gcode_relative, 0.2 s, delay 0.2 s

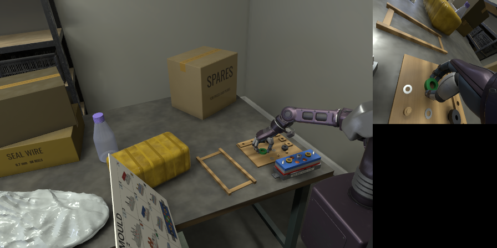R 597 -58 20, 0 0 -100, 36 93 0, 26, tips 13 19 104, 21 57 105, 5 58 105, -8 33 52, -17 33 47. Base. Camera -256 405 741, 84 -14 -52, -20 -98 -7

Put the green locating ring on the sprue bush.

G91 G1 X-1.1 Y-1.0 Z8.9 A0.0 B0.0 C0.0 S11.6
M100 (ring) 0.0 -0.1 -1.0
M100 (little) -0.4 1.0 -1.0
